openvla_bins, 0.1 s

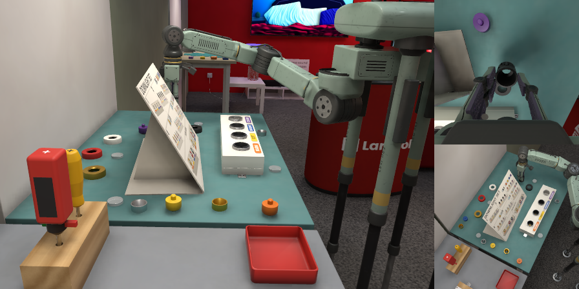R -164 -152 1325, -3 94 34, 0 -35 94, 43. Base. Camera 413, 3 -94 -34

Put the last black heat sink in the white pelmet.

145 124 124 128 128 128 79 128 128 128
